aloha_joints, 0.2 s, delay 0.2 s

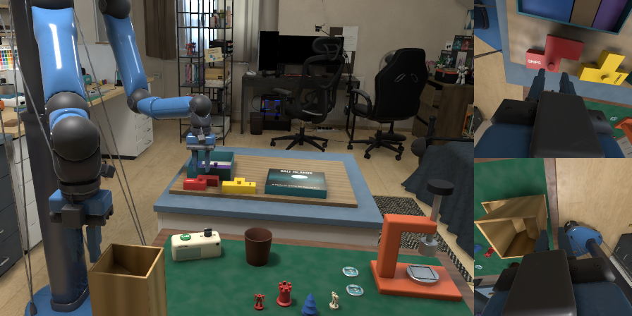R joints 59 38 62 -1 -103 27, 364 -703 180, -4 2 -100, -100 -7 3, 22. L joints -32 13 89 0 -101 124, 447 -15 98, 0 0 -100, 100 3 0, 32. Torso joints 776. Base. Camera 702 -1304 592, -9 94 -33, 99 11 2
[-0.560, 0.221, 1.548, 0.001, -1.767, 2.159, 0.34, 1.033, 0.672, 1.086, -0.023, -1.793, 0.463, 0.23, 0.776, 0.000, 0.000, 0.000]

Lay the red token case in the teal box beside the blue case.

[-0.558, 0.216, 1.505, 0.002, -1.728, 2.157, 0.34, 1.028, 0.682, 1.057, -0.020, -1.769, 0.466, 0.25, 0.775, 0.000, 0.000, 0.000]
